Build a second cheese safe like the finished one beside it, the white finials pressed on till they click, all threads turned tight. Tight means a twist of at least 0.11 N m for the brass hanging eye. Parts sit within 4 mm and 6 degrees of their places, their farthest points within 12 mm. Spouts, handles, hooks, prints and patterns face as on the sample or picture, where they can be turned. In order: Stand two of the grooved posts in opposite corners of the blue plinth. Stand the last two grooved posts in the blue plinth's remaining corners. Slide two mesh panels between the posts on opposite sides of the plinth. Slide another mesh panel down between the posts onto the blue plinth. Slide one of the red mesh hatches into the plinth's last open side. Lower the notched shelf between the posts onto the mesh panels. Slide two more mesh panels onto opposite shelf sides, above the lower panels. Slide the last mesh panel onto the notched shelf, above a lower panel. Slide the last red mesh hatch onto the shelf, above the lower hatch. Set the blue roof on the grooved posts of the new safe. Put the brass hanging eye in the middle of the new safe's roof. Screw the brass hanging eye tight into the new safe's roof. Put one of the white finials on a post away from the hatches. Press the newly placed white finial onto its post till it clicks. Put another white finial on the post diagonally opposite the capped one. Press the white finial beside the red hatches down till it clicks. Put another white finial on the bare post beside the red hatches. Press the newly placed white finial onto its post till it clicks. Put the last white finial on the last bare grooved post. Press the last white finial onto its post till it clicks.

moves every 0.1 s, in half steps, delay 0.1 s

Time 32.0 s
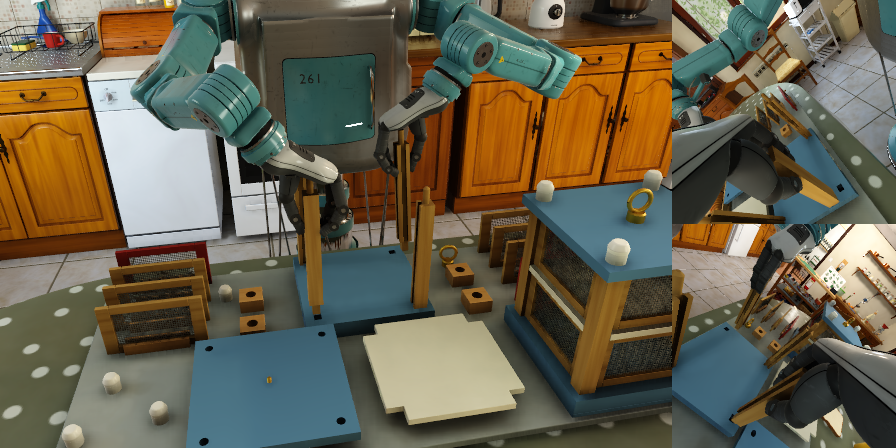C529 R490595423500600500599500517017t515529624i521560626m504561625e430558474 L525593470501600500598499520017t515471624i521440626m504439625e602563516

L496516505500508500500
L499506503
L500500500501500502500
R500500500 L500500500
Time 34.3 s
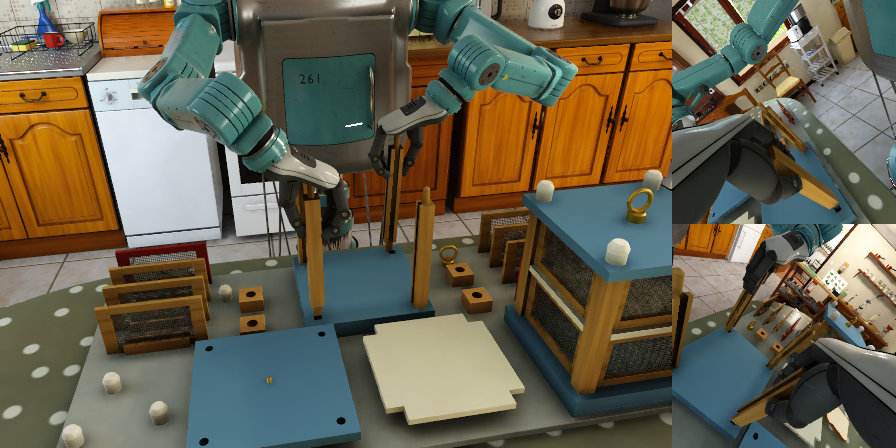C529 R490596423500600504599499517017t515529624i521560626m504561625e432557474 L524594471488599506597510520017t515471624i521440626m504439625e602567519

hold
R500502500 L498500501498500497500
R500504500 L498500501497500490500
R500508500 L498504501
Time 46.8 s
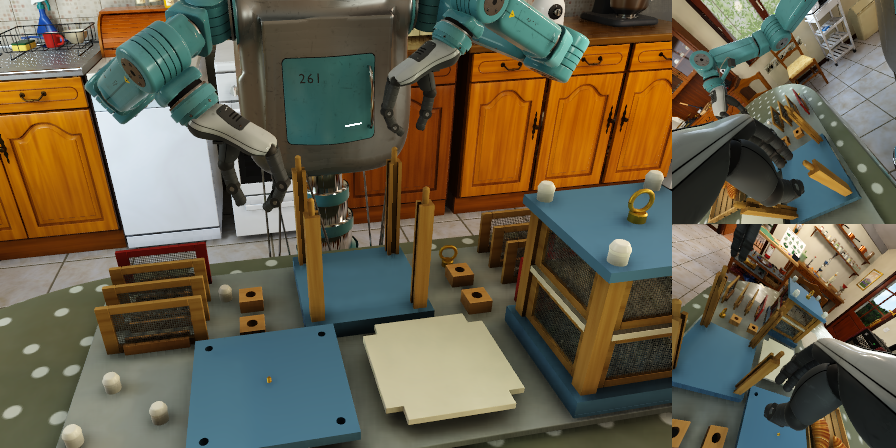C529 R467583420501600502596500472028t515525625i521569626m504568625e407558479 L532574470499600501592500539029t515475624i521431625m504432625e606555517

R412552492500574500500 L599544479500442500500e552500572
R413556491498574501500 L596550478500438500500
R412560489499574503500 L595554479500434500500
R412566489501572502500 L593556480499434498500
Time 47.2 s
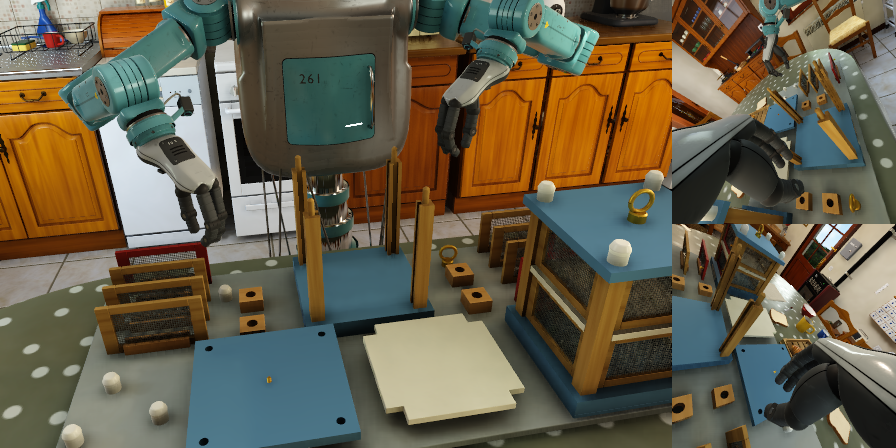C529 R446596418501600500562499422028t515525625i521569626m504568625e387565494 L555584465499600501564501577029t515475624i521431625m504432625e618556535

R415570490501566502500 L592558479501434497500
R423572492500556500500 L589560478501436497500
R448562494498538501500 L587564479499440498500
R470548497499520503500 L584566481499444498500
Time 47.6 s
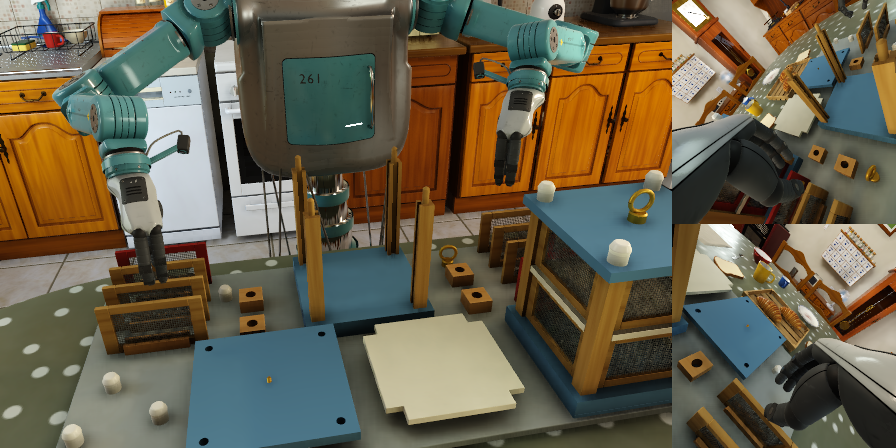C529 R430609416501600500525500403028t515525625i521569626m504568625e383568499 L572594461499600501527500596029t515475624i521431625m504432625e621558542

R490526499501508502500 L579568484500452500500
L568568486500460500500
L547558489499474498500
L522544494499486498500
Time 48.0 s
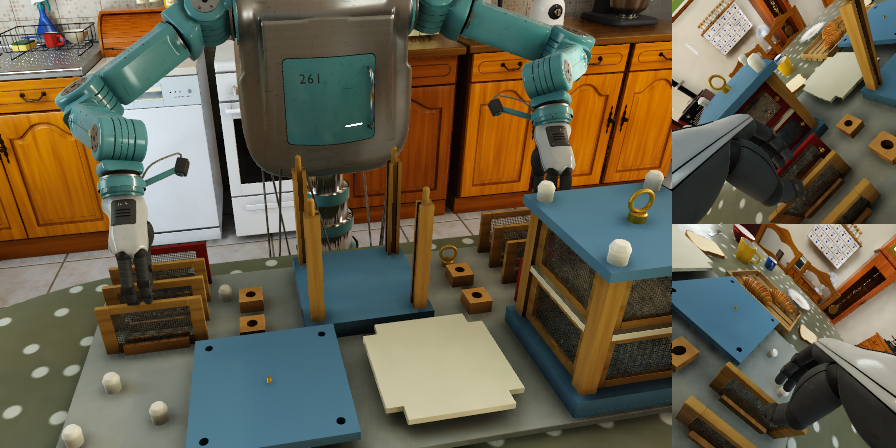C529 R426615415500600500516500401028t515525625i521569626m504568625e383570501 L590610457499600500488500599029t515475624i521431625m504432625e621562547

L508524498
L503508501500498500500
L500500500
hold
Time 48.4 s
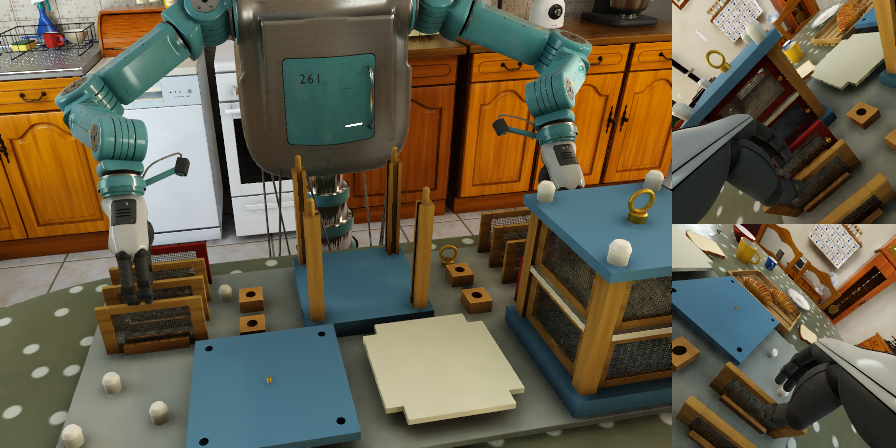C529 R426615415500600500516500401028t515525625i521569626m504568625e383570501 L592615457500600500484500599029t515475624i521431625m504432625e620564547

hold
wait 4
R500516500t500506500i500494500m500495500 L500518500t500494500i500504500m500505500
R500534500 L500534500
R500542500i500494500m500495500 L500542500i500504500m500505500
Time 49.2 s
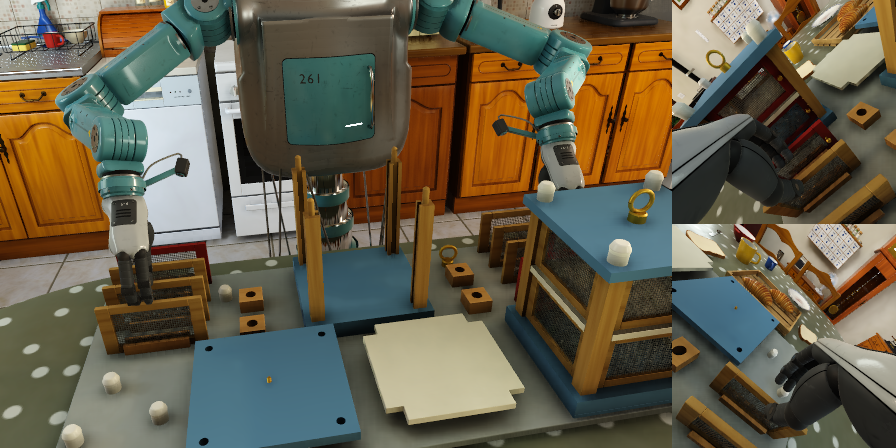C529 R426617416500600500516500401024t515528625i521566626m504566625e384572501 L592617457500600500484500599024t515473625i521433625m504434626e620565547

R499536498t500505500i500494500m500495500 L500538500t500495500i500505500m500506500
R500528500t500505500i500494500m500495500 L500528500t500495500m500505500
R500518500t500505500i500494500m500495500 L500516500i500505500m500506500
Rt500505500i500494500m500495500 L500506500t500495500i500505500m500506500
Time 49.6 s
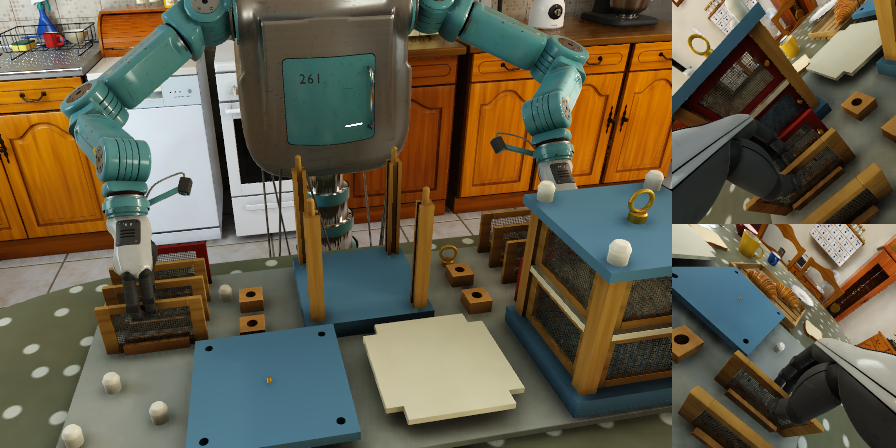C529 R426624415500600500516500401012t515533625i521560626m504561625e385574502 L592624456500600500484500599014t515467625i521438625m504440626e619567547

Rt500505500i500494500m500495500 L500502500t500495500i500505500m500506500
Rt500501500i500498500m500495500 Lt500495500i500505500m500506500
R500500500i500499499m500497500 Lt500500499i500505500m500500499
Rt501505498i500495498m500499499 Li500505500
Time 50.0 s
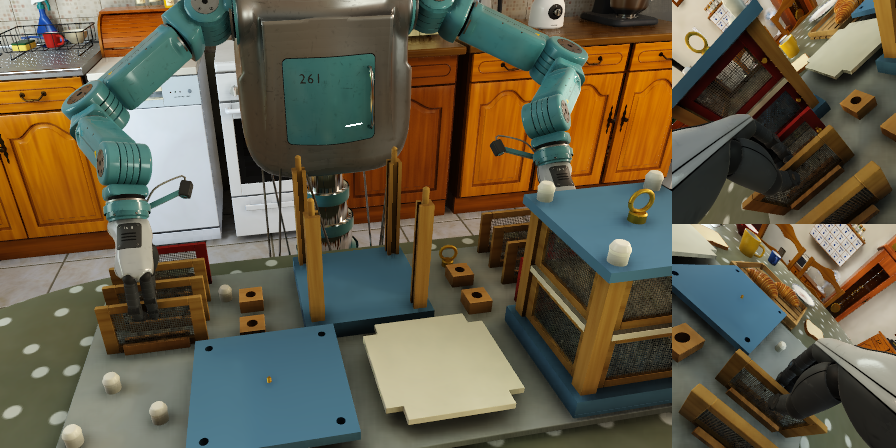C529 R426625415500600500516500401005t515535625i521555627m504556626e385574502 L592624456500600500484500599006t515464625i521443625m504445627e619567547

Rm500500499 Lt500495498i500501499m500504498
Ri500496499 Lt500492499i500501499
R500496500t500505499 L500496500t500493499
R500478500 L500478500e503486498
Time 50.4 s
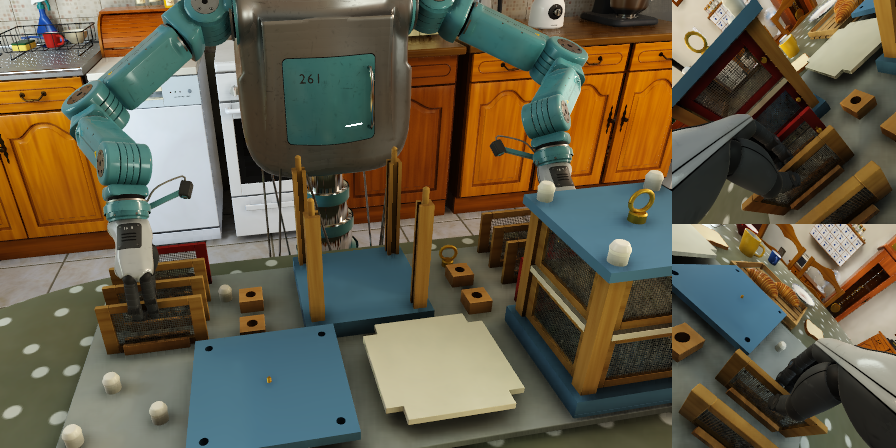C529 R426625415500600500516500401005t515535625i522555626m504556625e385574502 L592625456500600500484500599005t515465625i522445625m504446626e619567547

R503456501500498500500 L497456499e508476498
R513434506500488500500 L486434499500512500500
R526422513500474500500 L471422498502526499500
R542412520500462500500 L456414496500538500500
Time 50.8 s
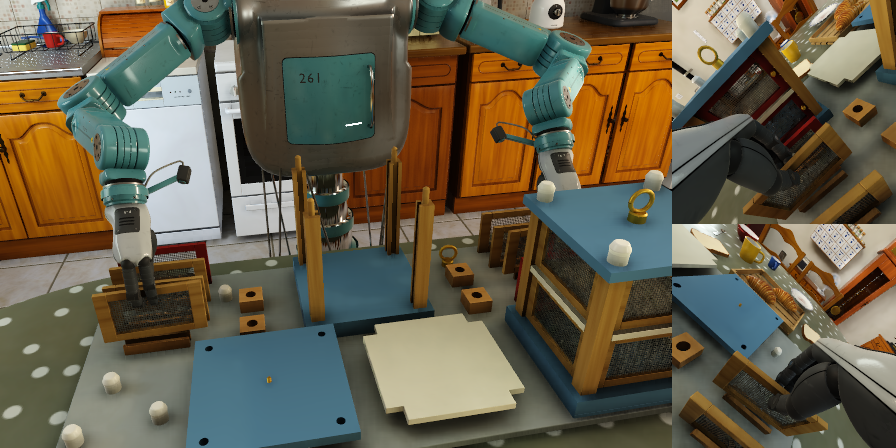C529 R428614416500600500522500403005t515536625i522555626m504556626e383569501 L590614456500600500490500600005t515464625i522444626m504446626e620562546

R555412526500454500500 L441412495500546500500
R566416529500446500500 L431414494500554500500
R569418531502440499500 L425418491500558500500
R572422532502436499500 L423422492500562500500
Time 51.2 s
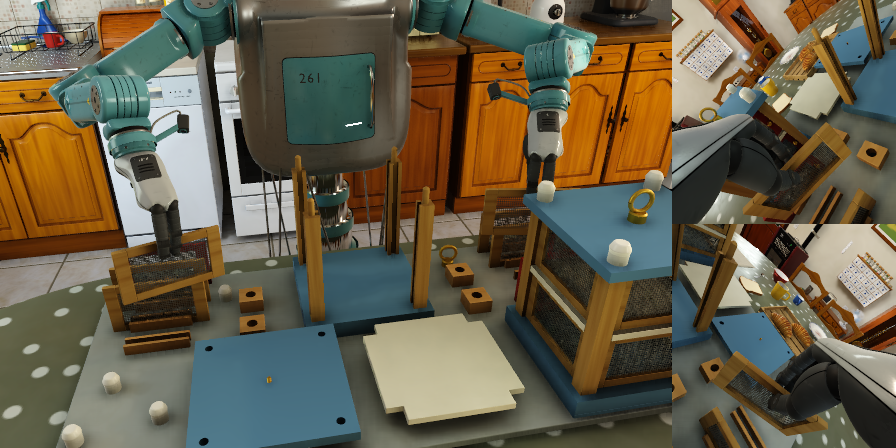C529 R438598421499600499550500414005t515536625i522555626m504556626e383565498 L579598455500600500520500598005t515464625i522444626m504446626e620558542

R573422534502434499500 L422424493501566502500
R576426534502432499500 L419426492501568502500
R579428535499432498500 L416428491500568500500
R580430537500434500500e556468453 L415430490500564500500
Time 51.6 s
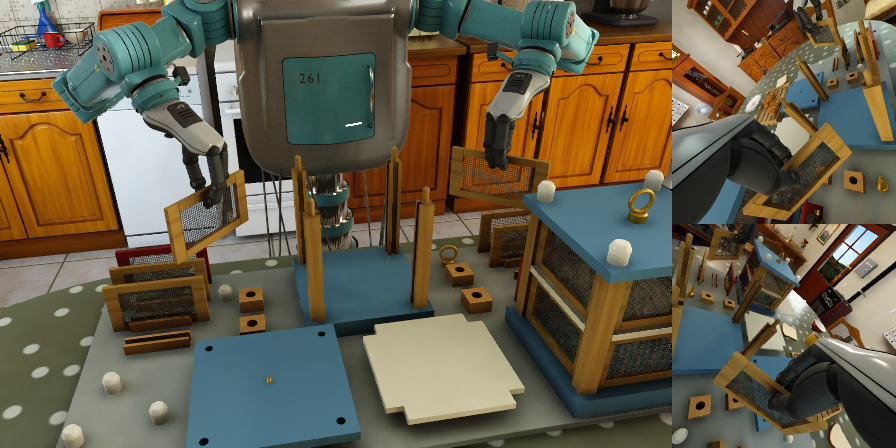C529 R454582428500600500585500447005t515536625i522555626m504556626e390560490 L562581454500600500563500578005t515464625i522444626m504446626e615555529

R580432537500438500500 L413432491500562500500
R580434537502442499500 L412434492500558500500
R582440537502448499500 L412440492500552500500
R577452536500458500500 L417452493500540500500
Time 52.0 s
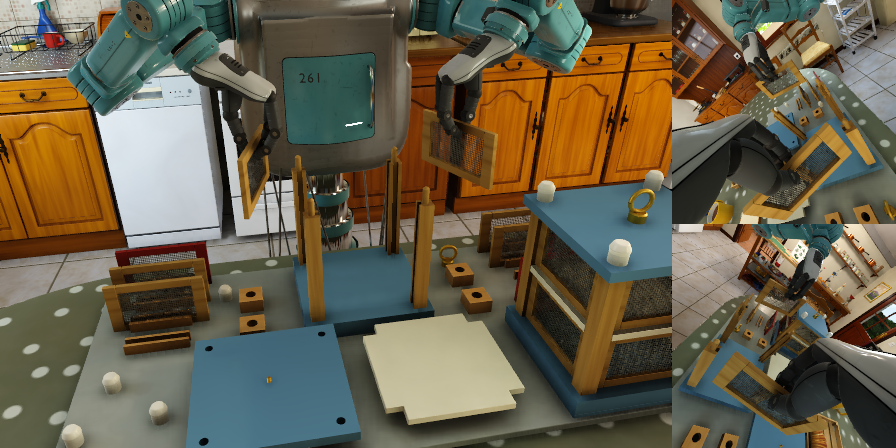C529 R471567436500600500600500491005t515536625i522555626m504556626e404553480 L544567452500600500591500541005t515464625i522444626m504446626e602549512

R567466530500470500500 L429466493500530500500
R544486520500482500500 L451488496500518500500
R525504511500490500500 L474504499500508500500
R510508506 L490508499
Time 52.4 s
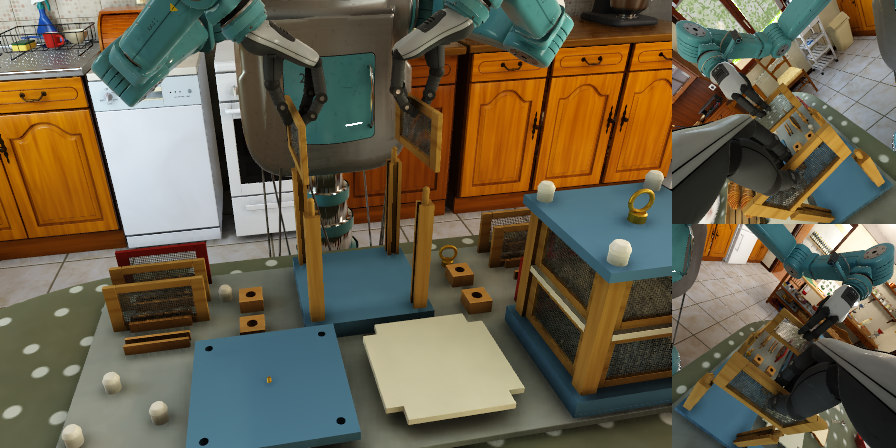C529 R485560443500600500599500516005t515536625i522555626m504556626e417549474 L528560450501600501598499518005t515464625i522444626m504446626e589544502

hold
hold
hold
R498506504495508499500 L501506506492510502500e513500506
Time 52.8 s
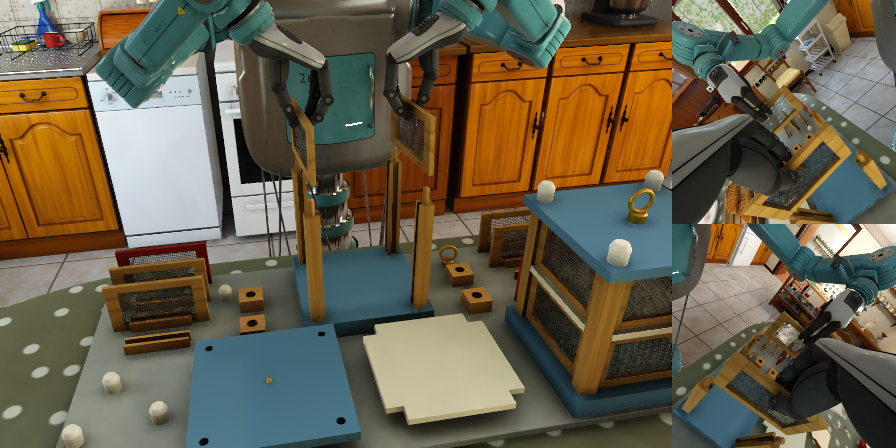C529 R486561443500600500599500517005t515536625i522555626m504556626e417549474 L527560450501600500598499517005t515464625i522444626m504446626e588545502

R497510506487516498500t502505499m500498499 L500512512485518502500
R497514506490512499500 L501514509489514502500
R499516503 L500516504496506500500
R500518500 L501516502
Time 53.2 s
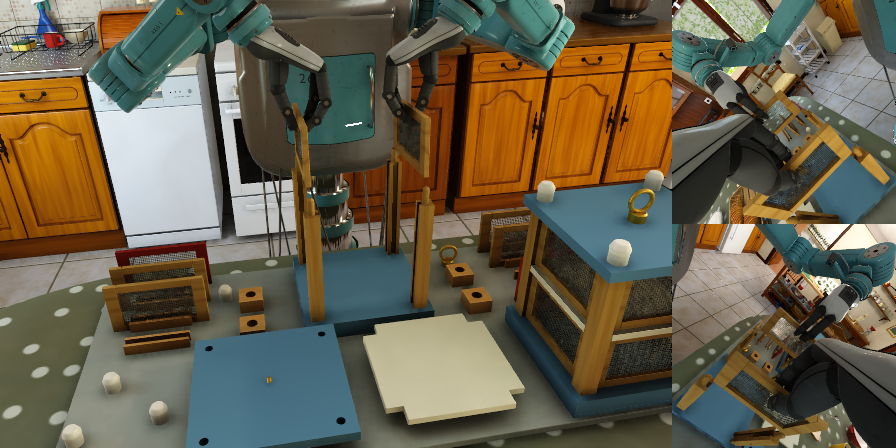C529 R486563444500600494600500510005t515536625i522555626m504556625e413552476 L527563452499600493600502508005t515464625i522444626m504446626e591547503

R499514503 L499514503
R500510500504502500500 L500510500505500501500
R501508495507502500500 L501508495508500502500
R501518490508500502500 L501518490508500502500
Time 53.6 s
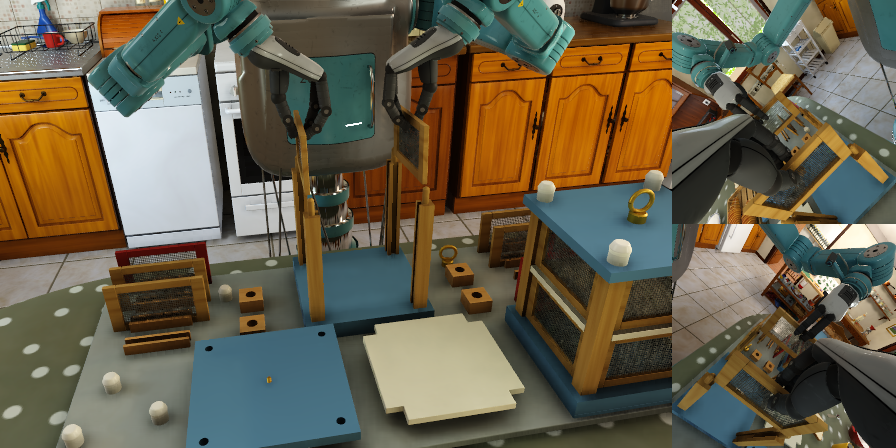C529 R486566444500600496600500509005t515536625i522555626m504556625e413554476 L527565452499600495600502508005t515464625i522444626m504446626e591548503

R501526490508498502500 L501526490508500502500
R501520495 L500518493
R502506499503500501500 L501506497502500499500
hold
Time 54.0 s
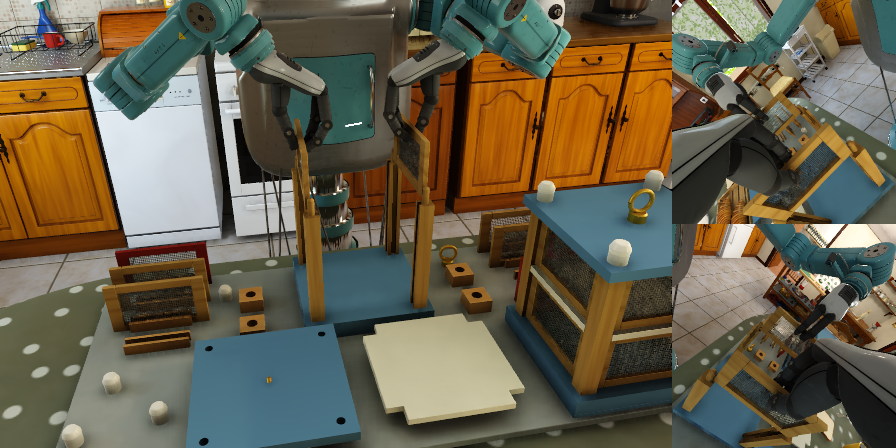C529 R486570443499600500600501510005t515536625i522555626m504556625e414555476 L528569450497600500600503508005t515464625i522444626m504446626e589549503

hold
R500502500500496500500 L498502501
R500504500500494500500 L498504501
R501506502500494500500 L501506502
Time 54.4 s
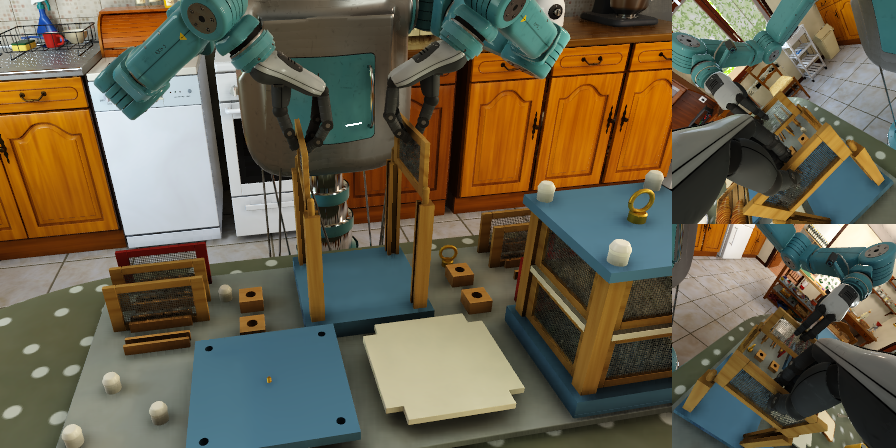C529 R486570443499600501599501511005t515536625i522555626m504556625e415555476 L527570450498600500600502508005t515464625i522444626m504446626e589549503

R501510502 L501508502
R500514500t500505498 L500512500
R499516498 L500516500
hold
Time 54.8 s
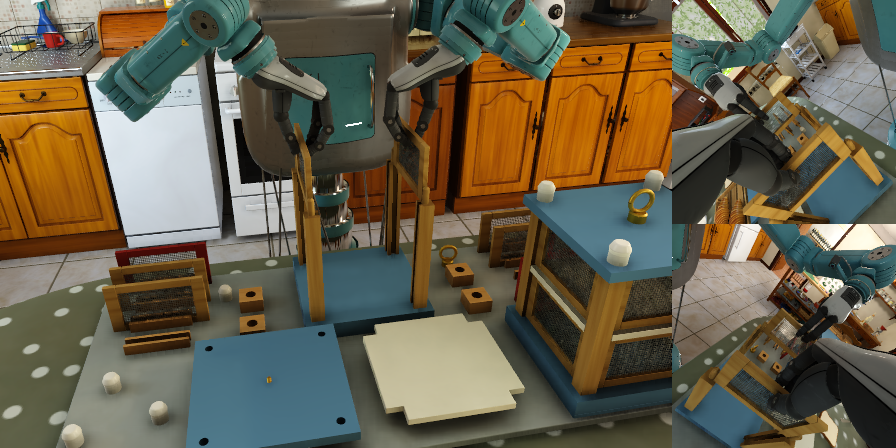C529 R486572443499600501599501513005t515536625i522555626m504556625e415556476 L527571450498600500600502508005t515464625i522444626m504446626e590550503

hold
hold
R500520500 L499520498
R500542500498500501500 L499542498
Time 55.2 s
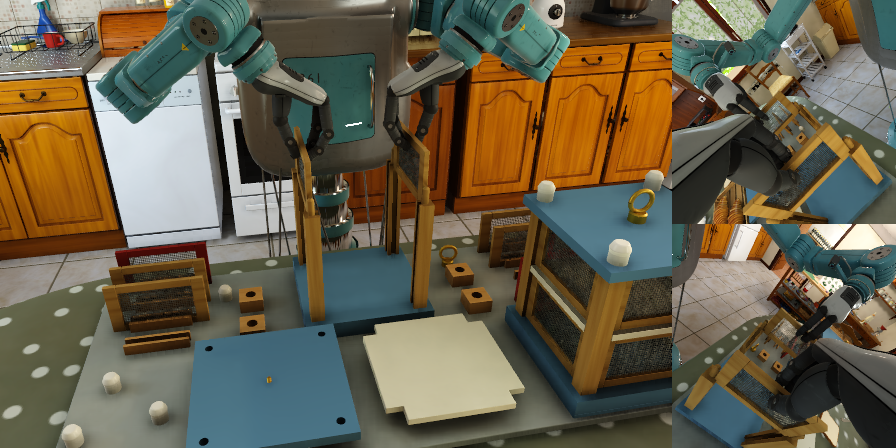C529 R486573443499600501599501513005t515535625i522555626m504556625e414557477 L528573450498600500600502508005t515464625i522444626m504446626e590552504

R499560503 L500560500
R499568503e485530514 L500568500
R499580503 L500578500
R500586500 L500586500
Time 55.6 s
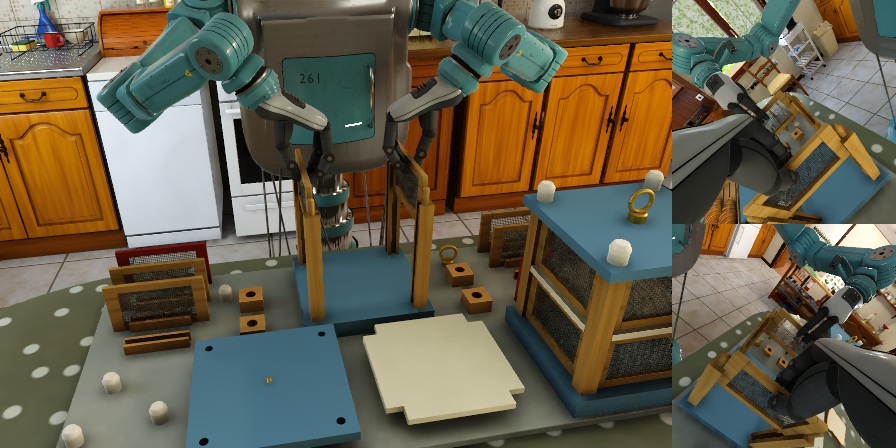C529 R486587443499600500599501513005t515535625i522555626m504556625e412564480 L527586450498600500600502508005t515464625i522444626m504446626e590560506

R500592500 L500592500
R500592500 L500592500
R501588502 L497586499
R501580502 L497578499
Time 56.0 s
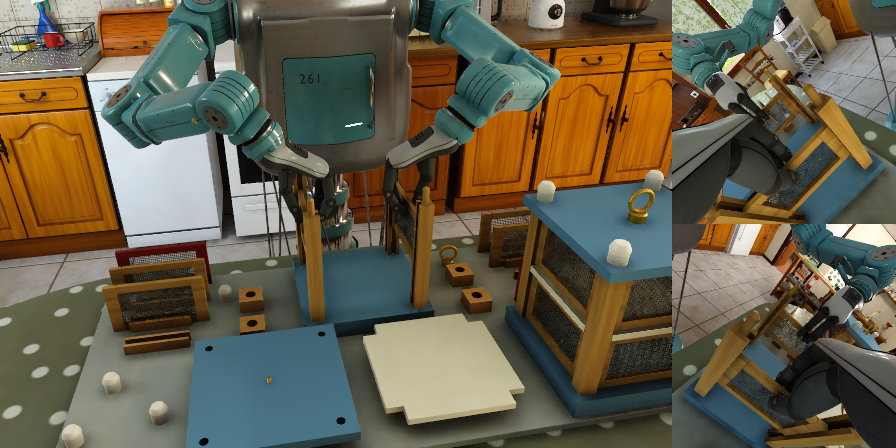C529 R486606443499600500599501513005t515535625i522555626m504556625e412573484 L527606450498600500600502508005t515464625i522444626m504446626e589569509

R500560500 L500560500e492518507
R500538500 L500540500e498508504
R501518502 L500518500500500500500
hold
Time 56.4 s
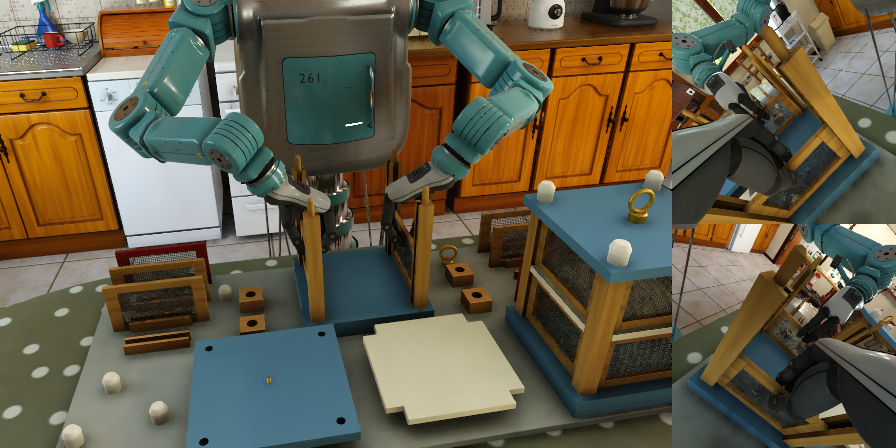C529 R486617443498600500599501513005t515536625i522555626m504556625e412576485 L527616450498600500600502508005t515464625i522444626m504446626e588571510

hold
R500500500t501504499i499497499m500499500 Lt500496499m500503499
Rt500501500i500499500m500499500 Lt500499500i500501500m500501500
R500496500t500499500i500501500m500501500 L500496500t500501500i500499500m500499500
R500492500t500499500i500501500m500502500 L500492500t500501500i500498500m500498500
R499482498t500498500i500502500m500503500 L500482500t500502500i500498500m500498500
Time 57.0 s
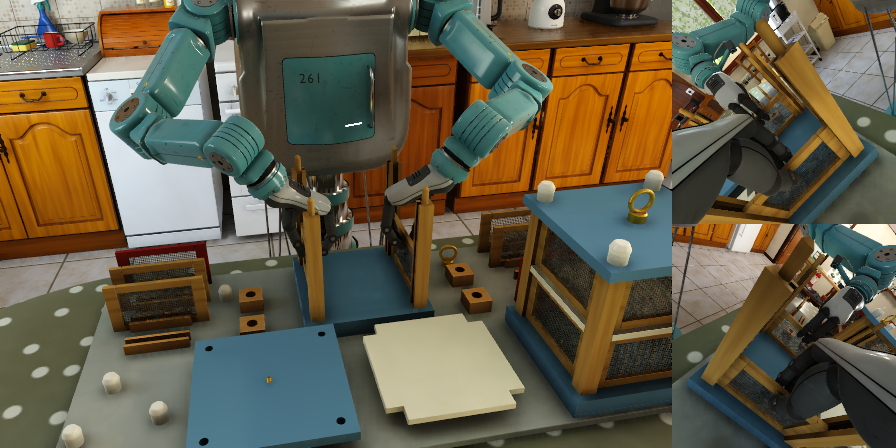C529 R486617444498600500599502513006t515535625i522555626m504556626e412576485 L527617450498600500600502508006t515465625i522444626m504445626e588572510

R500472500t500498500i500503500m500503500 L500470500t500502500i500497500m500497500
R500458500t500495500i500507500m500506500 L500458500t500505500i500494500m500493500
R499448498500502500500t500491500i500512500m500510500 L503452501t500509499i500490500m500488499
R489444497500510500500t501493500 L515458498500492500500
